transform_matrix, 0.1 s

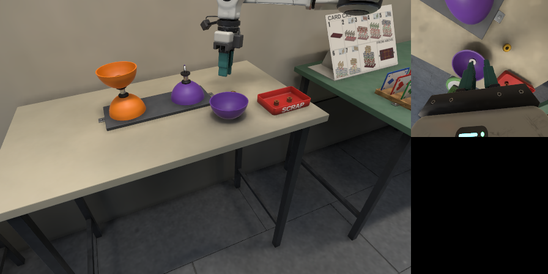R 721 9 130, -9 13 -99, 63 -76 -16, 22. Base. Camera 20 346 461, 74 -27 -61, -38 -92 -5
matrix: 0.770 0.631 -0.095 0.721 0.638 -0.760 0.128 0.009 0.009 -0.159 -0.987 0.130; gripper: 0.022
base: 0.000 0.000 0.000

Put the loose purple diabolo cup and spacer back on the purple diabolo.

matrix: 0.771 0.624 -0.126 0.699 0.637 -0.755 0.157 -0.014 0.002 -0.201 -0.980 0.109
